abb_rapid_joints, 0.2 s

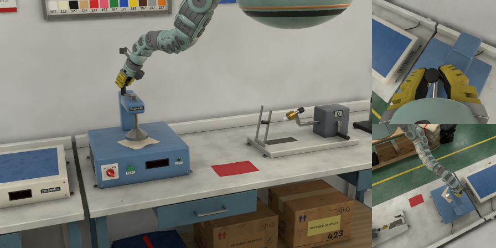R joints -7 12 22 11 -133 18 -21, 743 -190 1176, 62 -7 -78, -12 -99 0, 18. Torso joints 972. Camera -294 1224 1520, 45 -85 -29, -89 -46 -3
MoveAbsJ [-7.4,12.1,22.4,11.0,-132.7,17.7,-20.8], vmax, fine, tool0;
g_MoveTo 18.5;
Set_torso [972.0];

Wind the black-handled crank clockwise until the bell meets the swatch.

MoveAbsJ [-2.0,11.2,23.1,12.0,-128.0,18.4,-25.1], vmax, fine, tool0;
g_MoveTo 3.3;
